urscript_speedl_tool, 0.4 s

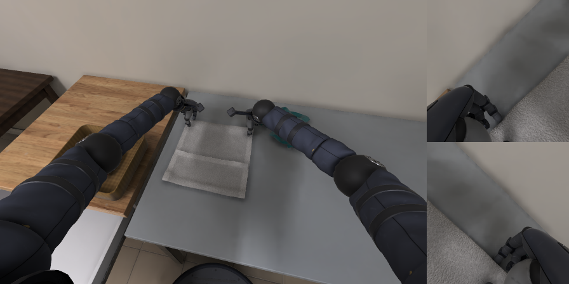R 151 632 565, 0 100 -3, 6 3 100, 18, tips 15 23 124, 16 69 125, 6 43 74, -10 40 66, -21 39 59. L -96 632 617, -1 100 -3, -36 -4 -93, 19, tips 14 -23 124, 15 -69 125, 6 -44 74, -10 -40 66, -22 -39 59. Base. Head 4 52. Camera 1448, 0 79 62, 100 0 0

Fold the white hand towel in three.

speedl(in_tool([0.000, 0.001, 0.002, -0.01, 0.00, 0.00]), a=5) # right
rq_move(223) # right
set_thumb([0.000, -0.001, -0.001]) # right
set_index([-0.002, 0.001, 0.002]) # right
set_middle([0.000, 0.000, 0.002]) # right
set_ring([0.000, 0.000, 0.001]) # right
set_little([-0.002, 0.000, 0.000]) # right
speedl(in_tool([0.001, 0.000, 0.001, 0.02, -0.01, 0.00]), a=5) # left
rq_move(222) # left
set_thumb([0.000, -0.005, 0.000]) # left
set_index([0.000, 0.008, 0.002]) # left
set_middle([0.000, 0.000, 0.000]) # left
set_ring([0.000, 0.000, 0.000]) # left
set_little([0.000, 0.000, 0.000]) # left
set_base([0.000, 0.000, 0.000])
set_head([0.00, 0.00])
